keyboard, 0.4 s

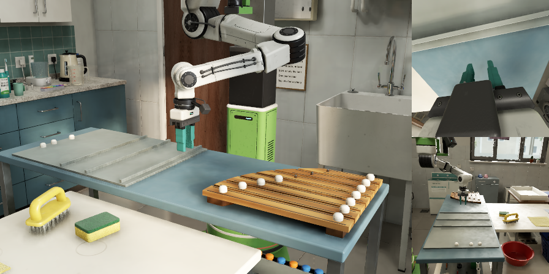R -64 393 1320, 0 100 0, 55 0 84, 33. Base. Camera 470, 0 27 96, 100 0 0

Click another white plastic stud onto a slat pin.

> a78 w56
